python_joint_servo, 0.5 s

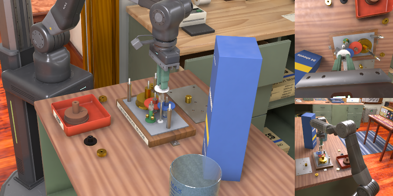R joints 1 43 52 0 85 -64, 671 -77 173, 0 0 -100, -89 45 0, 15. Torso joints 522. Base. Camera 1363 -1047 850, -52 68 -52, 78 63 3
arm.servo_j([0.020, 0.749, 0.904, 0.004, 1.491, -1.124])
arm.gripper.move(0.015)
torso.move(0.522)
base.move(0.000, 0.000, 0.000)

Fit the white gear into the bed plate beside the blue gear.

arm.servo_j([0.019, 0.756, 0.932, 0.003, 1.455, -1.123])
arm.gripper.move(0.000)
